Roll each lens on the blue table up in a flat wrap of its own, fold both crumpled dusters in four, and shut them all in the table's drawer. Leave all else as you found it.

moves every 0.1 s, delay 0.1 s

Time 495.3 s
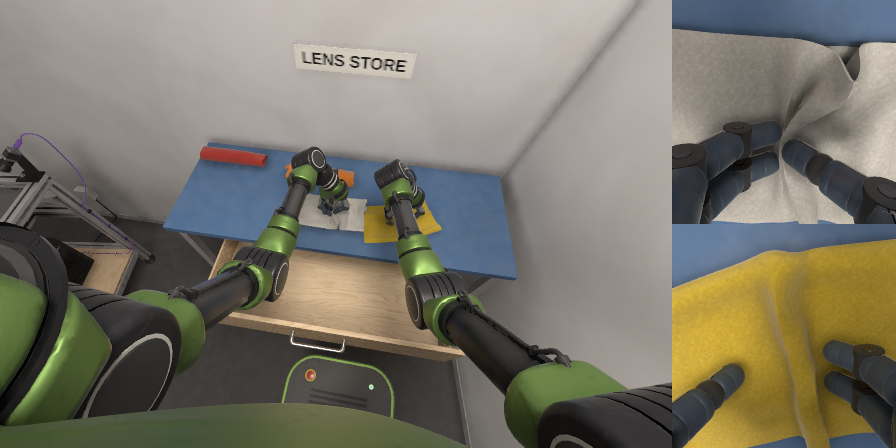C559 R555702376499600500400499494053t500464646i512534647m488534647e549638289 L498702385498600500599501483000t500507642i512490645m488491645e460640304

Ri500501500
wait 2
R499501499t500503500i500498500m500497500
R498501499t500510498i500492499m500492499
R496501499t500517496i500487498m500487498
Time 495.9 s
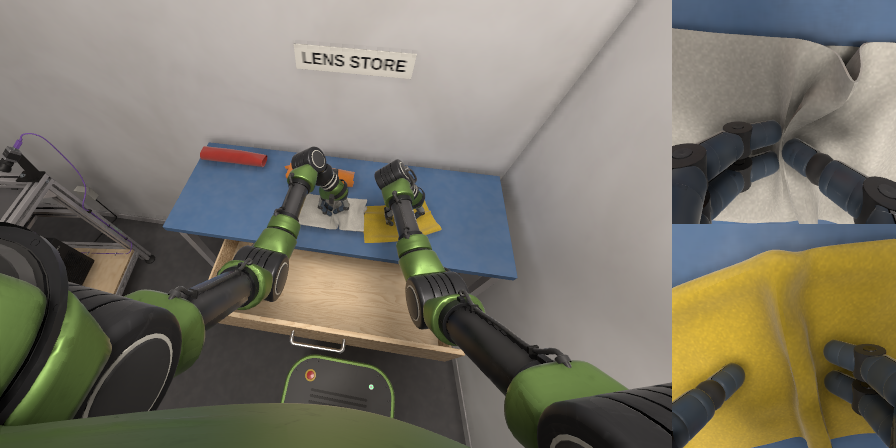C559 R555702376499600500400499494051t500465646i512534646m488534647e549638290 L498702385499600500599501483000t500507642i512490645m488491645e460640304

R496501498t500520495i500484497m500484497
R496501498t500517495i500485497m500485497
R496500498t500511497i500489498m500488498
R496499499t500504500i500494500m500494500
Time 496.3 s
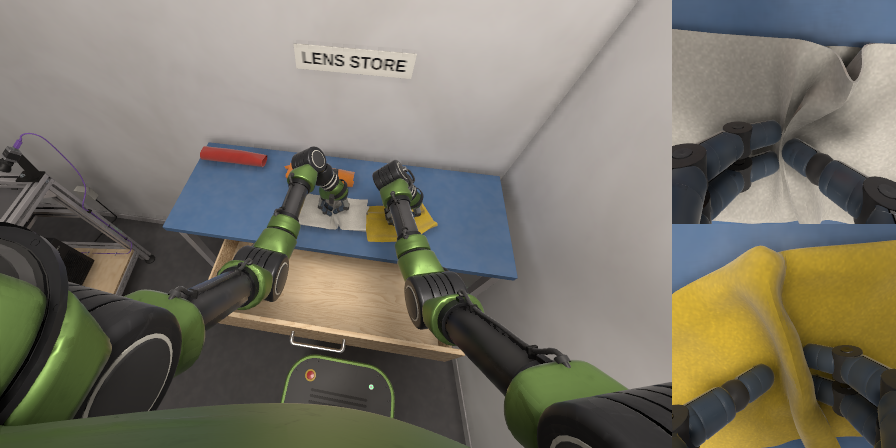C559 R554703376499600500400499494013t500487640i512517643m488517644e548638289 L498702385498600500599501483000t500507642i512490645m488491645e460640304

R496499499t500500502i500498501
R496499499t500496503i500502502m500502501
R496500499t500493504i500504502m500504502
R496500499t500492504i500506503m500506503
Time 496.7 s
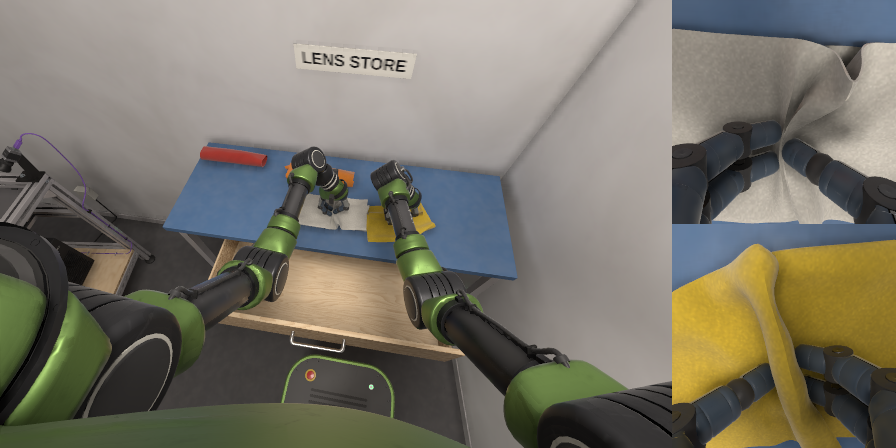C559 R552703376499600500400499494010t500487642i512515644m488514644e548638290 L498702385498600500599501483000t500507642i512490645m488491645e460640304

R496500499i500504502
R496500498t500502500i500499500m500499500
R496501498t500510497i500493498m500493498
R496501498t500517493i500488496m500488496
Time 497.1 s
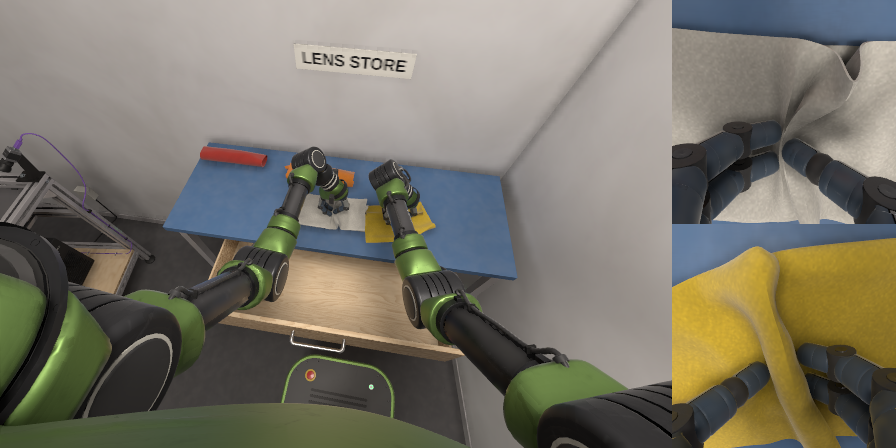C559 R551702376499600500400499494016t500483645i512516646m488517646e547637290 L498702385499600500599501483000t500507642i512490645m488491645e460640304

R496501499t500516493i500488496m500488496
R496500499t500511495i500490497m500490497
R496499499
Ri500492497m500492497
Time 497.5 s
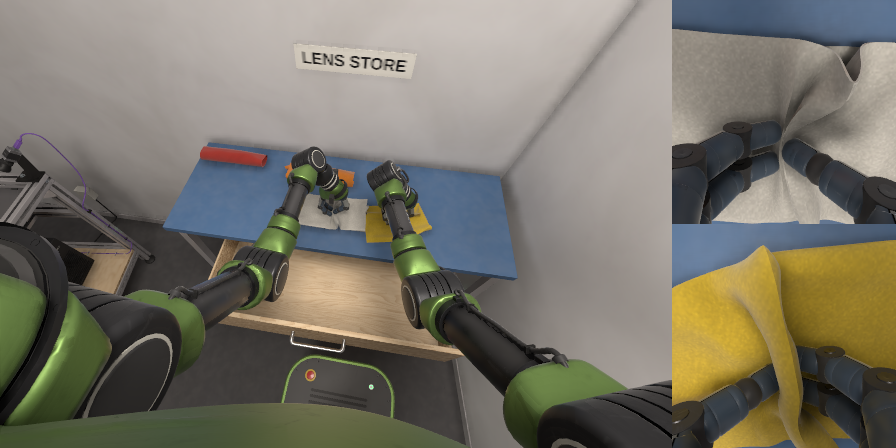C559 R550703376499600500400499494000t500493641i512509644m488509644e547637290 L498702385498600500599501483000t500507642i512490645m488491645e460640304

R497499499t500510496i500491497m500492497
hold
Rm500491497
hold
